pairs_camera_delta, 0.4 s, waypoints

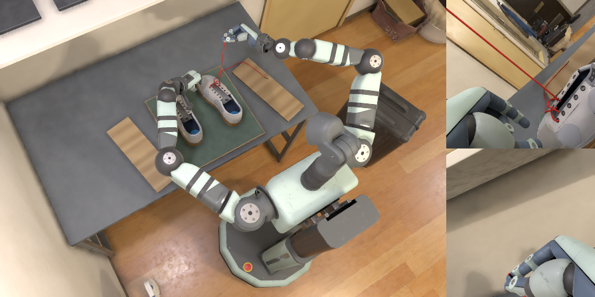R 5 -373 1297, -95 26 16, -20 -93 31, 0, tips 12 36 105, 15 42 105, 5 37 54, -9 35 48. L -100 -250 1518, 14 14 98, -60 80 -2, 9, tips 13 -24 105, 13 -55 106, 5 -37 62, -8 -34 55. Base. Camera 2260, 6 -35 -94

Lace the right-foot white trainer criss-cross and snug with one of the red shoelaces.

R: position x=+2 y=-12 z=-34 rotation rx=-1.5 ry=-1.3 rz=+2.0 thumb thumb_x=+1 thumb_y=+10 thumb_z=-3 index index_x=+0 index_y=-9 index_z=-3 middle middle_x=+0 middle_y=+0 middle_z=+0 ring ring_x=+0 ring_y=+0 ring_z=+0 | L: position x=+0 y=+0 z=+0 grip=-1 thumb thumb_x=+0 thumb_y=+0 thumb_z=+0 index index_x=+0 index_y=+0 index_z=+0 middle middle_x=+0 middle_y=+0 middle_z=+0 ring ring_x=+0 ring_y=+0 ring_z=+0 | base forward=+0 left=+0 turn_left=+0.0
